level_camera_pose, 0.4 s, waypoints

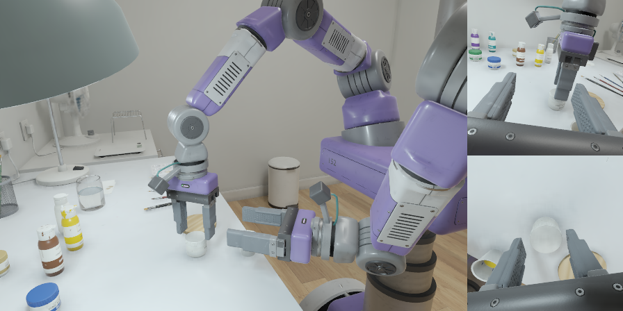R -89 332 564, 0 100 0, -92 0 39, 56. L 7 278 481, -95 0 33, 32 1 95, 76. Camera 1130, -1 29 96, 100 3 0
R478583391500600500408500539056 L502570370405500533532501595076

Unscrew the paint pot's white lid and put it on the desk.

R478587391500600500408500539034
